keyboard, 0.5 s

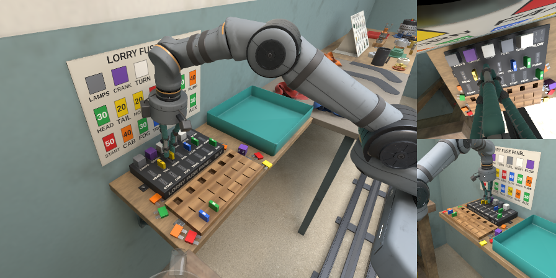R -111 472 550, -9 99 6, 19 -4 98, 11. Base. Camera 542, 2 61 79, 100 -3 0

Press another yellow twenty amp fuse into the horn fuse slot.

> f10 x5
